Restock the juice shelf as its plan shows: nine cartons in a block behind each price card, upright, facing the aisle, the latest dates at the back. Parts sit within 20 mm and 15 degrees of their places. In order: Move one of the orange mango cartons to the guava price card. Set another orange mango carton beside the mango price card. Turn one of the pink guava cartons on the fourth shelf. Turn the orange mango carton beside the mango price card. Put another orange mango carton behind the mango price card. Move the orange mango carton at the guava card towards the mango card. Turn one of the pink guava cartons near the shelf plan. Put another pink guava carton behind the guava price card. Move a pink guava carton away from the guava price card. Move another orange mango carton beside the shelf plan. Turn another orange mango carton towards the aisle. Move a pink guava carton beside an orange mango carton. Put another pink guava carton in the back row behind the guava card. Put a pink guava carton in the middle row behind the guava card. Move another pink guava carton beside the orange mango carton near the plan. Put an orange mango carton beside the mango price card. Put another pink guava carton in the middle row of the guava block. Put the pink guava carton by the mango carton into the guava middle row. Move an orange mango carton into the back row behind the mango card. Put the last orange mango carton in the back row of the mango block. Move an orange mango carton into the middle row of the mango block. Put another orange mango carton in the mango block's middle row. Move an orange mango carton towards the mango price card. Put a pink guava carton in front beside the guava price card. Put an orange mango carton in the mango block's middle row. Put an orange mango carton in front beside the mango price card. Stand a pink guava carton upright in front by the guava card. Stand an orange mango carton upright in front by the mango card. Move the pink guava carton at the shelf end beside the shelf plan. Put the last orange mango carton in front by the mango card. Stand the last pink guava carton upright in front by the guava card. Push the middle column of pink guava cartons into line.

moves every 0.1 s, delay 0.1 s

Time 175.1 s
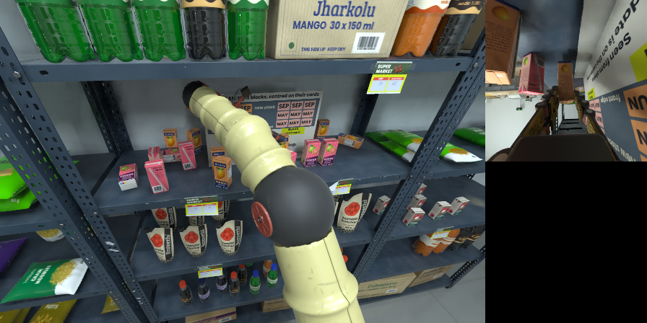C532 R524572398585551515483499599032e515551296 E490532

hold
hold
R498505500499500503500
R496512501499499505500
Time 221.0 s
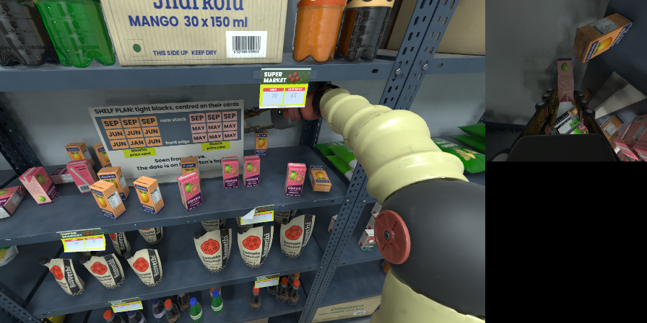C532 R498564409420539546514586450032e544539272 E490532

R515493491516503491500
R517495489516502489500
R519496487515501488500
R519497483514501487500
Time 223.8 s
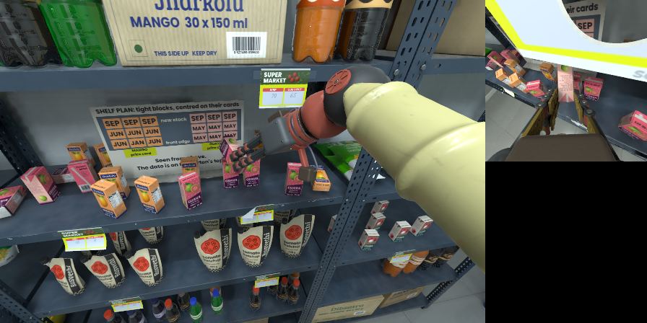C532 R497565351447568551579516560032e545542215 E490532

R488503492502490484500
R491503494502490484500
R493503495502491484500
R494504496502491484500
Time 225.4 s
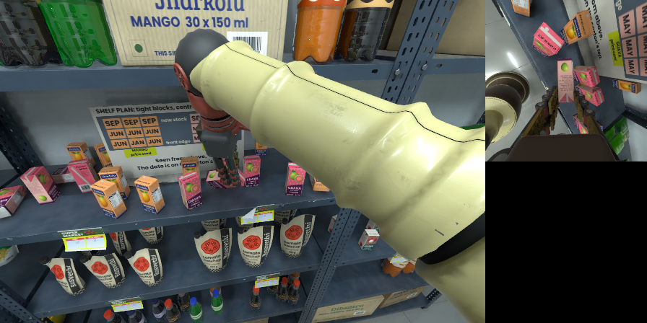C532 R491572348511591540515459590032e546536241 E490532

R503499500498491483500
R503499499498491484500
R503498500499492484500
R504498500499492483500
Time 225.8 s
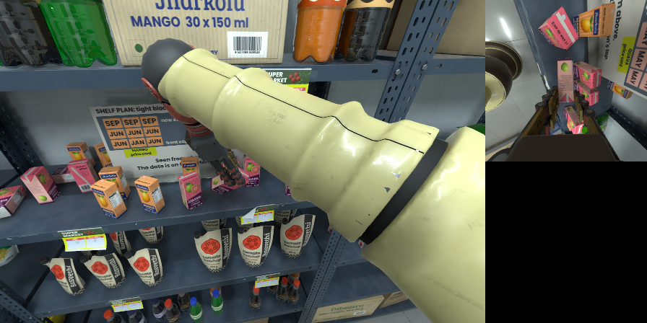C532 R492572348529587540492461592032e542536246 E490532

R503498501499491483500
R503498502499491483500
R504498501499492483500
R503499501499492483500
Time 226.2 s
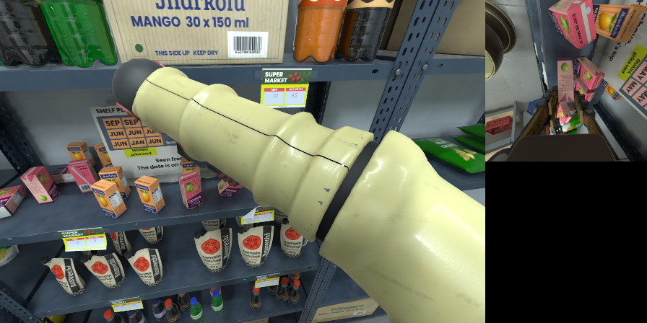C532 R493572349545578543470467590032e538536250 E490532

R503499502499492483500
R503499502499492483500
R504500502498492483500
R504500502498492483500
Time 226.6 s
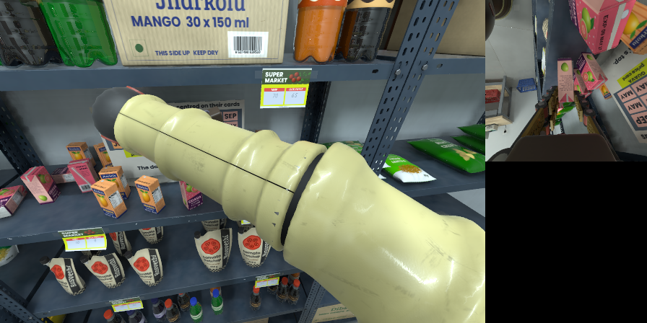C532 R493572350558565549452479585032e535537252 E490532

R503500502499492485500
R502501501499494488500
R502501500500496491500
R502501500500498495500
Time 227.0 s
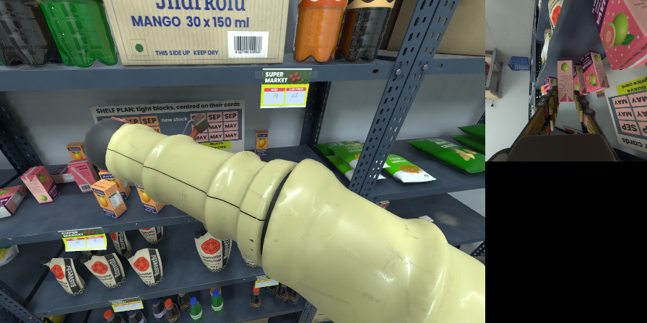C532 R494573351566552554440493580032e534537253 E490532

R502499499500499498500
hold
hold
R501498499
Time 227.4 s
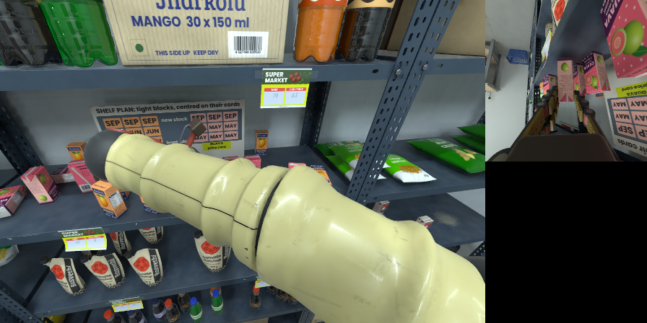C532 R494574352568549555438497578032e534537253 E490532

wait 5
R502498499
hold
hold
hold
R501502500500499497500
R501507502500497494500
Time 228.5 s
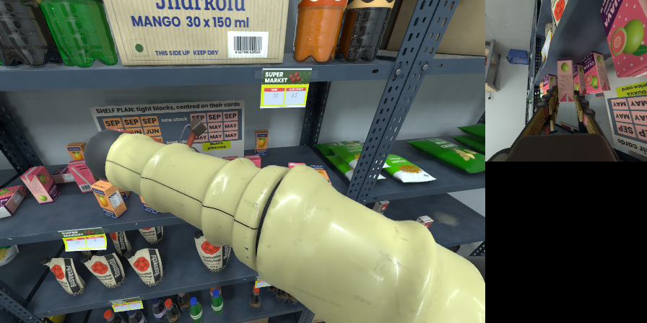C532 R494574352567549555438497578032e534537253 E490532

R501511502500498494500
R501511500500499497516
R501507499
hold
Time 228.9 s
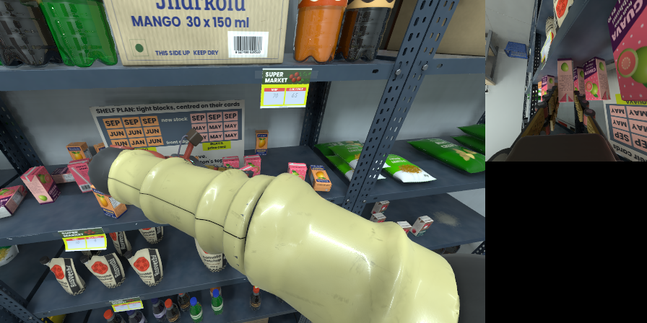C532 R494578353569543557436501577032e532538253 E490532

hold
hold
hold
hold
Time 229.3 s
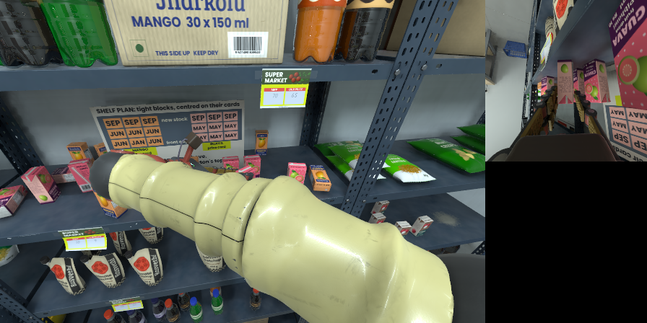C532 R494579353569543558436501576040e532538254 E490532

hold
hold
hold
hold
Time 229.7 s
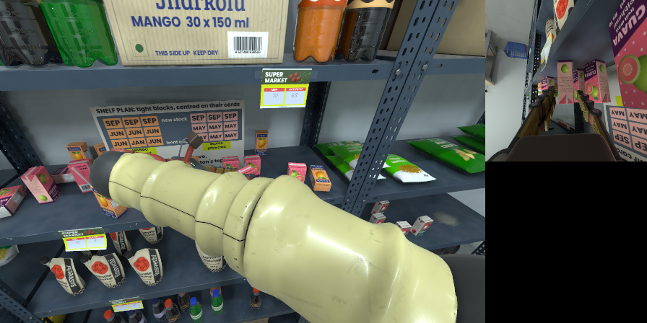C532 R494579353569544557436501577048e532538254 E490532

R497496495
R492493491
R489491488500501502500
R490490488500502504500
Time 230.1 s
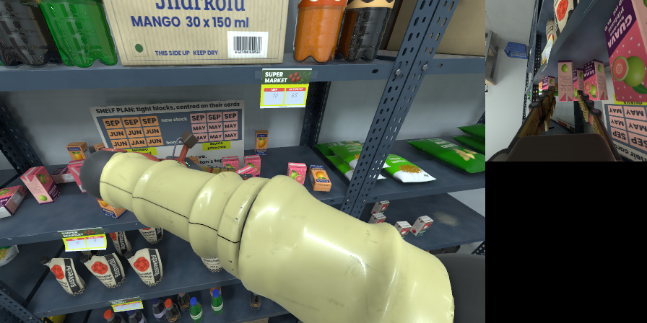C532 R491578350569544557436501577048e532538254 E490532

R494491489500503507500
R498494491501504510520
R501494491501506514500
R503493491501507517500
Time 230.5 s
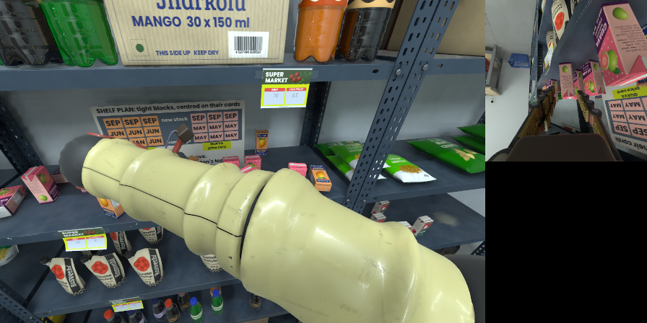C532 R489575346566552554440493580048e532537253 E490532

R504494491501507518500
R504495492501507517500
R504495493501508517500
R505495494501508518500
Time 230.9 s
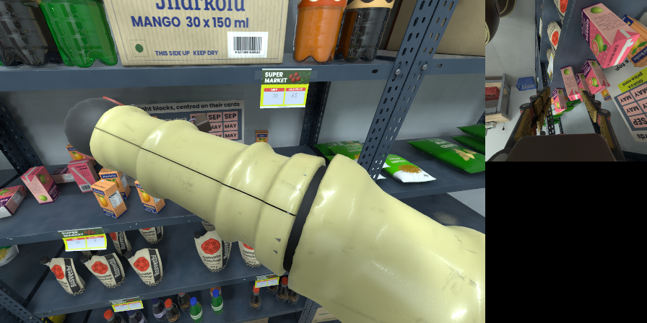C532 R490573343556567548453477585068e536536251 E490532

R506495495501507518500
R507496495501507518500
R507497495501508517500
R506496495502508517500
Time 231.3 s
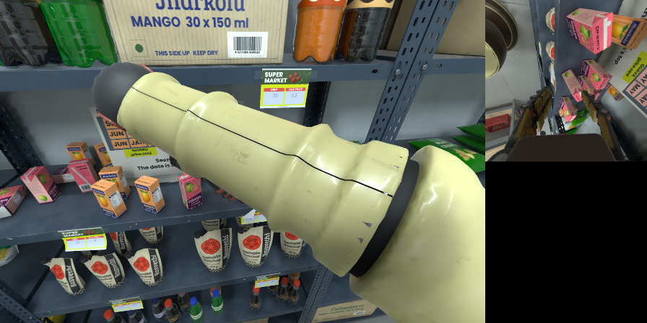C532 R492572341541580544472465589068e542536246 E490532

R506496496502508517500
R507496496501508517500
R507496497501508517500
R507497498501508518500
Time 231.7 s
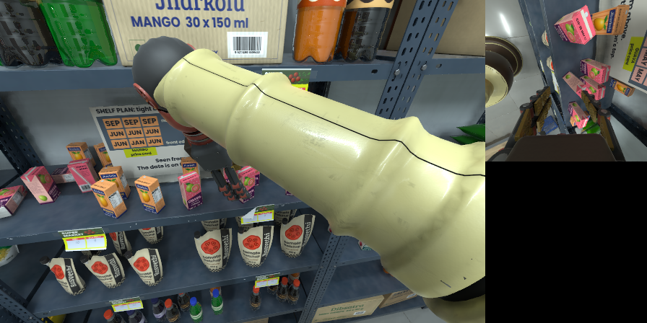C532 R494571340525588541493459591068e548536241 E490532

R507497498501508518500
R508497499502508517500
R507497500502508517500
R507498500501508517500
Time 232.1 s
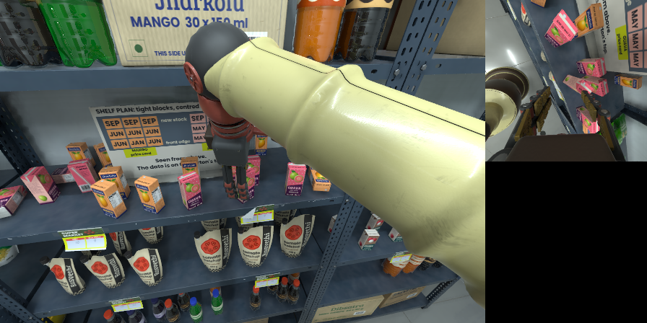C532 R496570340506591541516458589068e553537233 E490532

R508499501501509516500
R508498502501509516500
R508498502501509517500
R508498503501509517500
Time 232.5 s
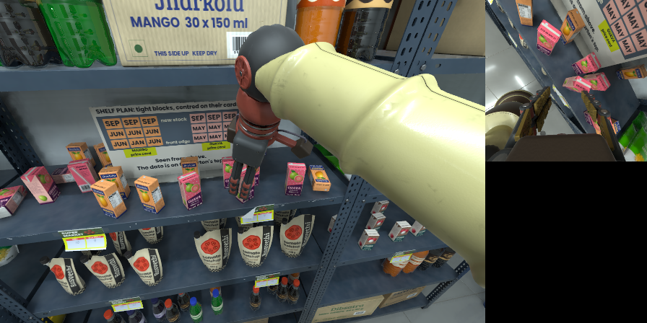C532 R499570341488590543537464586068e554539224 E490532

R509499503501509517500
R508498504501509516500
R508498504501509516500
R508498504501509516500
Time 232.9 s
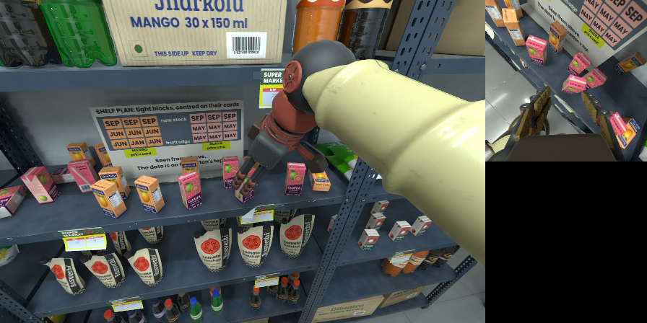C532 R502570343472584546557475579068e552541216 E490532

R507499504501509516500
R506499505501509515500
R505499505500507512500
R504499503500505508500
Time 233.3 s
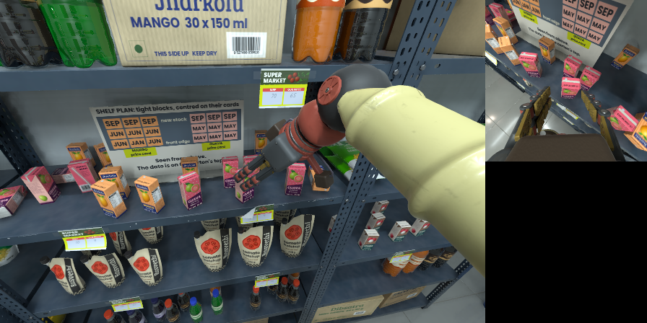C532 R504571346460576552571490570068e547543210 E490532

R503499502501503504500
hold
R502499499500500500500
hold
hold
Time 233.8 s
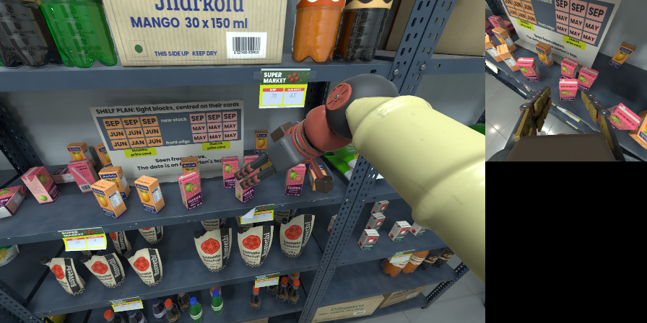C532 R505571347457573553574494567068e545544209 E490532

hold
R501502502500502503500
R500506506500504506500
R498510510500503505500
R495511511501502503500
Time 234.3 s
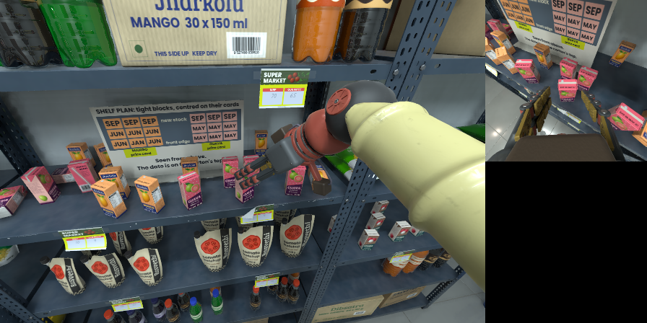C532 R504573348456572554576497565068e545544209 E490532

R494511509501501502500
R495508506
R498504503
hold
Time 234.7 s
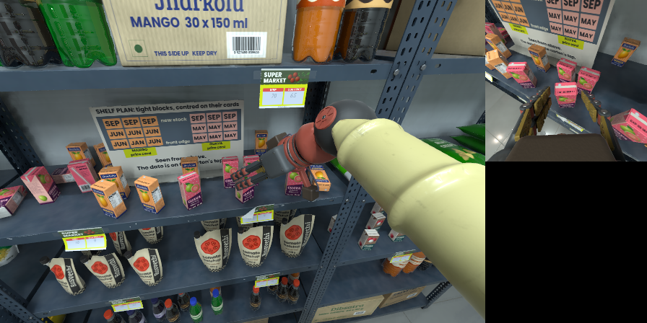C532 R502578352455570555577499564068e546543211 E490532

hold
R502498498500500500460
R502498499500500500460
R501498500500500500460
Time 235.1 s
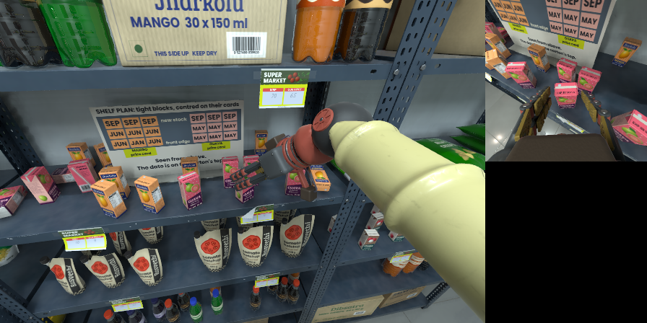C532 R501578353455570555577499564068e546543212 E490532

hold
R502499499500500500460
R502498498500500500460
R502498498500500500460
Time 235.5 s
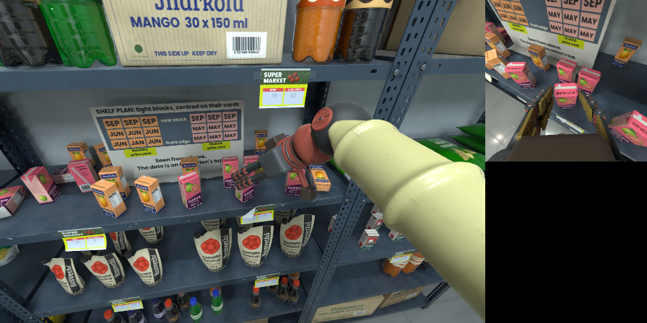C532 R501578353455570555577499564053e546543212 E490532

R501498499500500500460
R501498499500500501490
R501498499500500501490
R502497499500500500490
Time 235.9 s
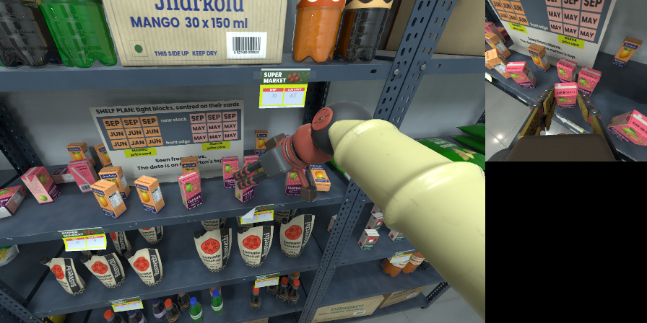C532 R501578353455570555577499564045e546543212 E490532

R503490499500501500500
R504484500500503500500
R506485500500505499500
R506489501500506499500
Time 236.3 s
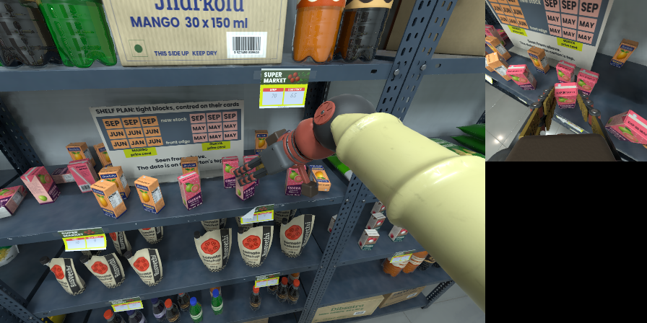C532 R502575353456570556578499562045e546543212 E490532

R505493500
hold
hold
R501498499
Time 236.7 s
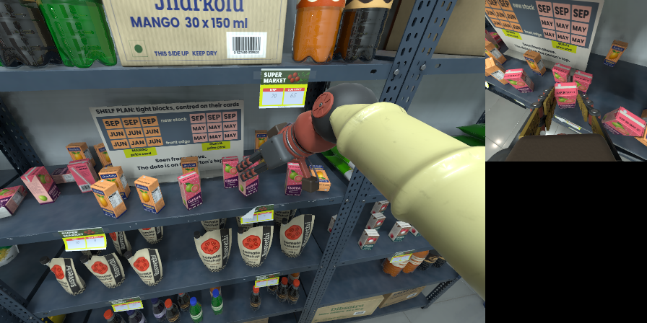C532 R504572353460571558581499558045e546543212 E490532

hold
hold
R506493498500505500500
R510488497500510499500
R512485496500513499500
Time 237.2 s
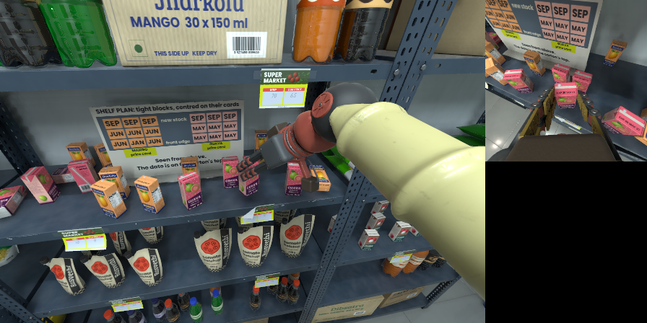C532 R504572353461571559583499556045e547543211 E490532

R513484496500514499500
R514479492499514499500
R513476486497513499500
R513477485498512499500
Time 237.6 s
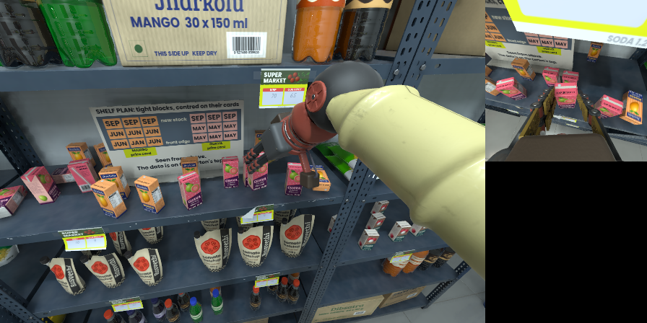C532 R509565351475572565593497538045e551544209 E490532

R513482489499511500500
R513489498501510501500
R513495508504509501500
R513503520507509501500
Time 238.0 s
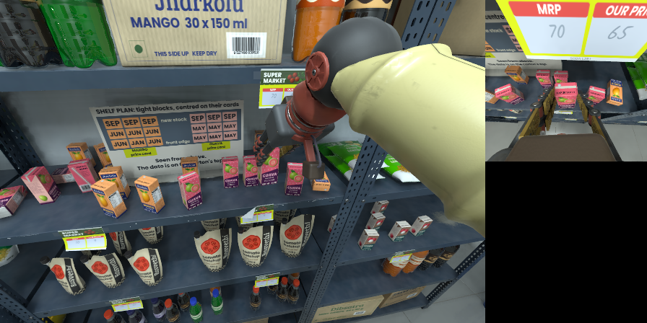C532 R514558348487573567598498522045e554544209 E490532

R513510529510508502500
R512518537511506502500
R511522540510504501500
R510523535504501500500
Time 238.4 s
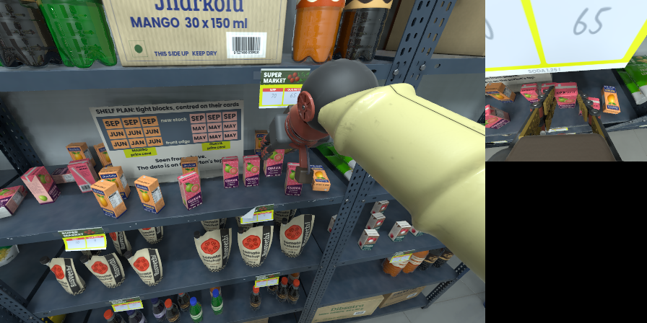C532 R519562360493564577599499510045e552544210 E490532

R508521525499499500500
R506515514495497500500
R503509506494496499500
hold
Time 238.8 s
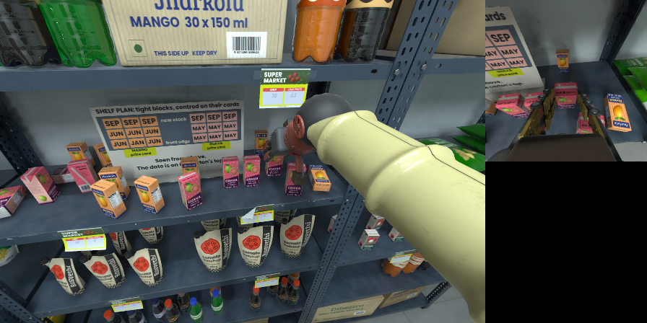C532 R522572372492564576599499511045e547541217 E490532

R501500500
hold
hold
hold
